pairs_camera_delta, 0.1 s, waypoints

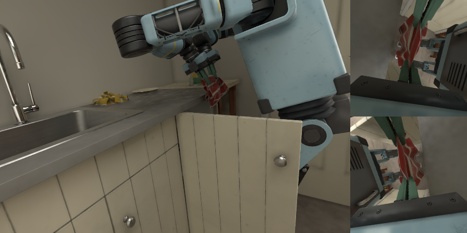R 196 -199 915, 30 95 -10, -73 30 62, 4. L 144 -159 836, 55 77 31, 74 -29 -61, 4. Base. Camera 1064, -12 -96 -26

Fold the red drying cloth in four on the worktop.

R: position x=-4 y=+14 z=+8 rotation rx=-0.5 ry=+0.4 rz=-1.2 grip=-4 | L: position x=-4 y=+13 z=+8 rotation rx=+0.2 ry=-0.1 rz=+0.2 grip=-3 | base forward=+0 left=+0 turn_left=+0.0
